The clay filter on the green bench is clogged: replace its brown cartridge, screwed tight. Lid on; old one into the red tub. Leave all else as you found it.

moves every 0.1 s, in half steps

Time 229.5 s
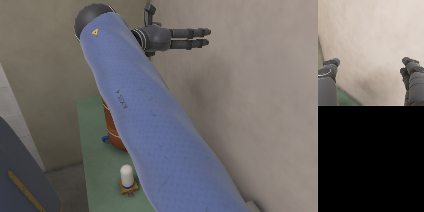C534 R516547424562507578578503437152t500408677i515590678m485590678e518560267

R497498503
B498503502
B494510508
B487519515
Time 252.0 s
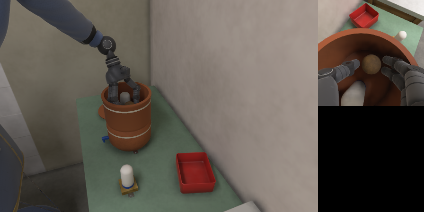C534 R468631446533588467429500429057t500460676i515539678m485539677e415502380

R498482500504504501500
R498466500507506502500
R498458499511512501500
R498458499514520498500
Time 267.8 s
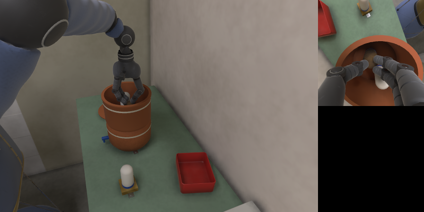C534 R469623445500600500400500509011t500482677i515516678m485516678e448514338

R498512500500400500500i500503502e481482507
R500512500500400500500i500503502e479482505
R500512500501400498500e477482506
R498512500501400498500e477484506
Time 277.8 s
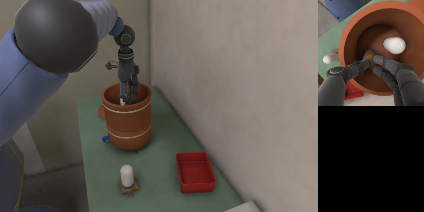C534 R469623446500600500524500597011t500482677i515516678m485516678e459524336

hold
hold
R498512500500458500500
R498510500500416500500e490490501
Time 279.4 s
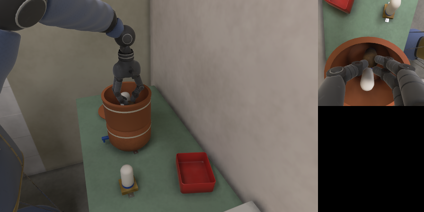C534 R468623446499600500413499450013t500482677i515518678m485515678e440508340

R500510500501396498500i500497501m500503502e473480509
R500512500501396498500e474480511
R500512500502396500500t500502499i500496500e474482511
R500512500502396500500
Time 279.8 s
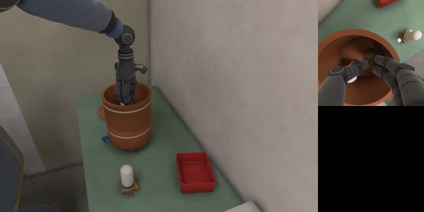C534 R468623445499600499473499404012t500482677i515518679m485515678e432502342

R500512502502396500500i500495500m500504501
R499512502502396500500
R499512502502396500500t500502499i500495500e469482514
R498512500502396500500e465482515
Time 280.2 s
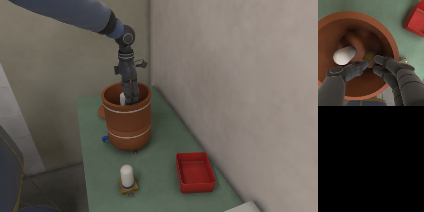C534 R469623445500600499548499412014t500481677i515517678m485518679e424498346

R496512501502396500500i500495500m500499500e469486516
R496510501502414501500t500496498i500502500m500505499e484494510
R496504501500462502500t500486498i500513500m500513499e515506494
R497494503500506502500t500475498i500522500m500521499e542520479
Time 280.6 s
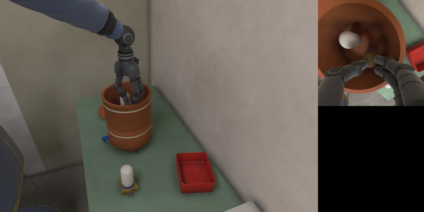C534 R469623445501600500587499451021t500477676i515519678m485522678e419495347

R499478502500530502500t500481501i500526500m500517500e556526467
R496466499500542500500t500490501i500514499m500515500e558530467
R496464501498548499500t500499501i500505499e556532477
R497470503495550497500i500499500m500502500e552534495
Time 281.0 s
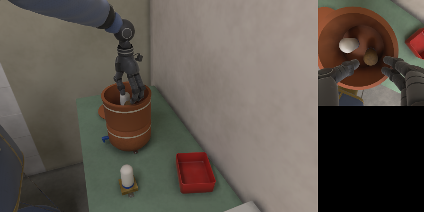C534 R469617445500600500569500427059t500459676i515540678m485540678e430501341

R495480505493550496500e546532511
R495488505490550494500e526518528
R495494505488550493500e503504543
R495494505487550491500
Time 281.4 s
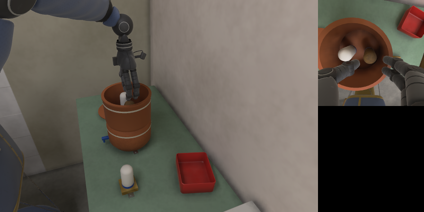C534 R469614446503600493535493407057t500460676i515539678m485540678e436505345

R497498503489550488500
R497498503489550488500e474490552
R497498503488550486500
R495498505490548484500
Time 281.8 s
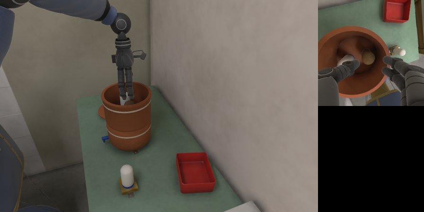C534 R469613446507598483496483401057t500460676i515539678m485540678e431503355

R497502505490548484500e484502552
R499502502492548484500e463492557
R497502503491548482500e457490558
R495500503491546480500e462494559
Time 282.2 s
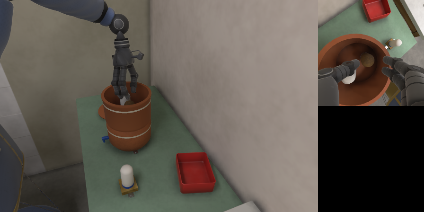C534 R469614446511596473458480411057t500460676i515539678m485540678e424502366

R497504505492546477500e458494560
R497506505494546477500
R495506503494546477500e466502554
R498510500496546476500e461502556
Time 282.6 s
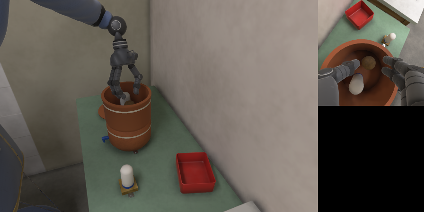C534 R469616446516592464427486433057t500460676i515539678m485540678e416501378

R497512503496542476500e477508547
R497514503499536480500e501516535
R498514500500528485500
R498510500499518490500
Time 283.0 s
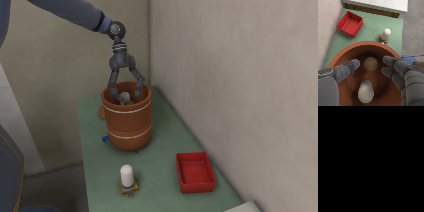C534 R469619447518589458410498457057t500460676i515539678m485540678e413503385

hold
hold
hold
hold
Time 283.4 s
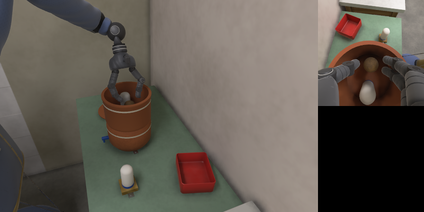C534 R468619447519588457408500460057t500460676i515539678m485540678e413504386

R498512500500498500500
R498526500500496500500
R498532500
R498532500
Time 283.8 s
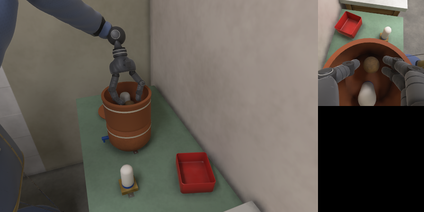C534 R469624447520588457409500458057t500460676i515539678m485540678e417505386

R496528501
R497524503
R496514501
hold
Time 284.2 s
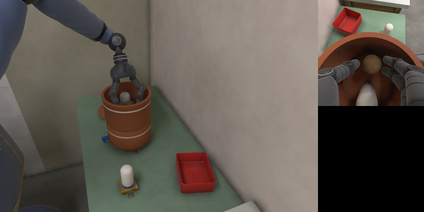C534 R469630447520588457409500458057t500460676i515539678m485540678e420508386

R498496500
Rt500504500i500496500m500496500
Rt500512500i500488500m500488500
Ri500488500
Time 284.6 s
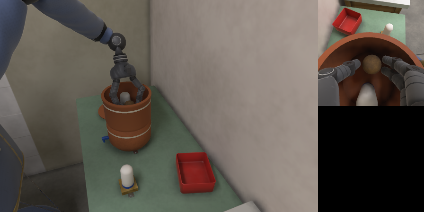C534 R469630447520588457409500458050t500464676i515536678m485536678e420507386

Rt500503500i500498500m500498500
Rt500511497i500492498m500493498
Rt500523491i500483494m500484494
Rt500530488i500476492m500477493
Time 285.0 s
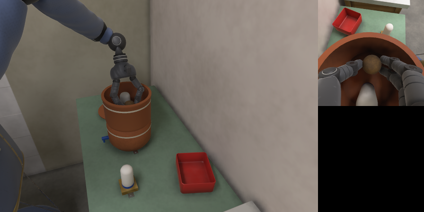C534 R469630447520588457409500458039t500469676i515531678m485531677e420508386

R496490501
R496484501t500529488i500475492m500475492
hold
R498494500
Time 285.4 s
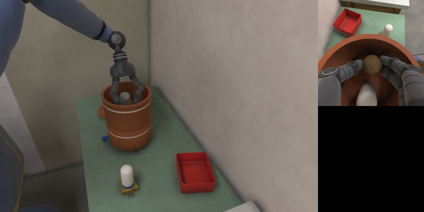C534 R469628447520588457409500458038t500470676i515531678m485531677e419507386

hold
hold
R496486501
R496472501
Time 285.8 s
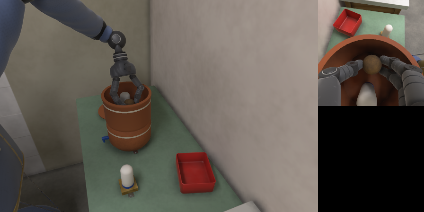C534 R469627447520588457409500458038t500470676i515531678m485531677e419506386

R499458502e474486505
R499448502e466484505
R496428501e437474510
R498410499e409468517
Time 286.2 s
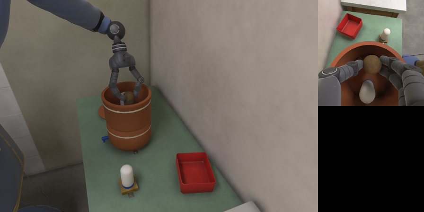C534 R469616447519588457409500458038t500470675i515530678m485530677e409502386

R498396500e410472519
R502400500e426482519
R516420490502500501500e458488505
R531442478507500502500e491490482
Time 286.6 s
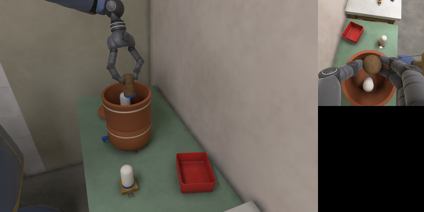C534 R470595446519589459409500458037t500470675i515530678m485530677e393496387

R554466459511500503500e533490450
R569486445514500507500e563492424
R577496439518500508500e578496410
R579500438518500506500e587506403
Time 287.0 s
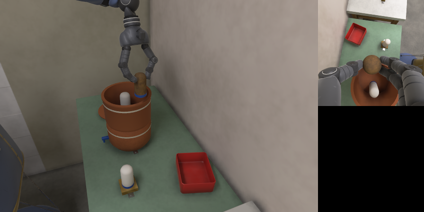C534 R485592435514594469409500458037t500470675i515530678m485530677e404494372

R579498438518502506500
R581500438518502508500
R581506438520500507500
R580516440522500507500
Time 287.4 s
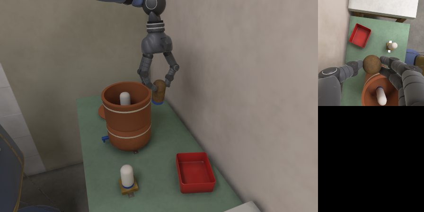C534 R503593422508598483409500459037t500470675i515530678m485530677e422497351

R578528441523500509500
R574540442523500509500
R567552448523500509500
R558564454523500509500
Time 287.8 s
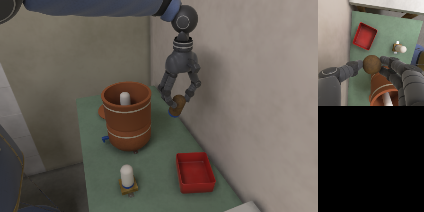C534 R520603409500600500409500459037t500470675i515530678m485530677e439507329

R550574460523502509500e572568403
R543582466523502509500
R534590473522500507500e580598401
R526596479522500507500e591624396
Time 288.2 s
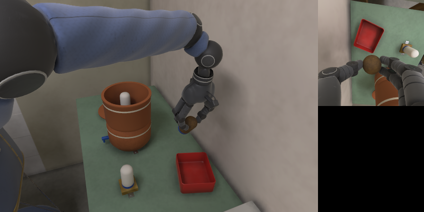C534 R531622402493598516408500460037t500470675i515530678m485530677e455524308

R522596480520500507500e586638402
R520592480518500508500e572634418
R518588483518502508500e558628429
R517582485518502508500e545610441
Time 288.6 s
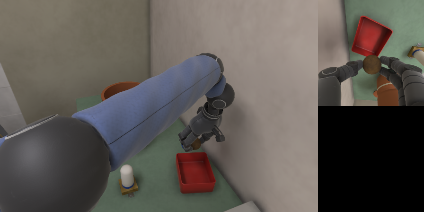C534 R536643398487594530408501460037t500470675i515530678m485530677e470552290

R514566488514500507500
R509544494509500504500
R501522498506500500500
hold
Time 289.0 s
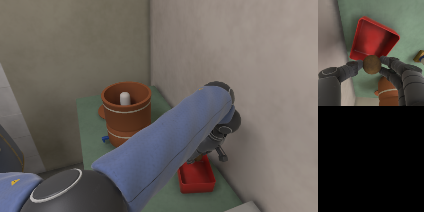C534 R538655396484591538408500460037t500470675i515530678m485530677e474563283

hold
hold
R498502500500496500500
R498508500500490500500
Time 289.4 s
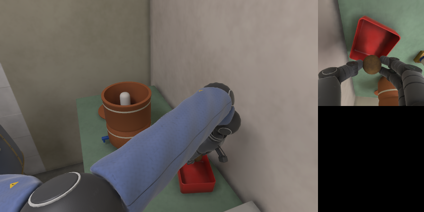C534 R538655396484591538409501459037t500470675i515530678m485530677e474563283

R497520503500484500500
R497530505500480500500
R497540503500484500500
R496546501500490500500
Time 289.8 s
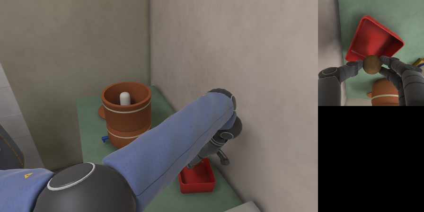C534 R538662397479591535415501448037t500470675i515530678m485530677e477565287

R496542499
R498532500
R498522500
R498518500498500499500t500522492i500481494m500482495
